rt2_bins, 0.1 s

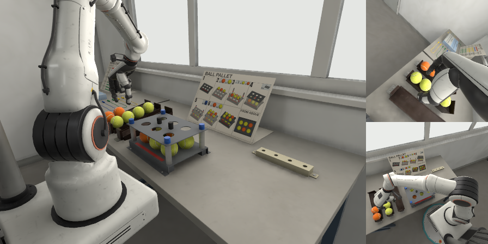R 455 446 173, -1 -2 -100, -6 100 -2, 47, tips 21 19 176, 22 113 178, 8 62 105, -14 57 94, -30 55 85. Base. Camera -85 -450 436, 69 63 -37, 66 -75 -4

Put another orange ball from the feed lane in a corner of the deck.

0 135 144 122 128 128 135 168 128 128 128 128 128 128 128 128 128 128 128 128 128 128 128 128 128 128
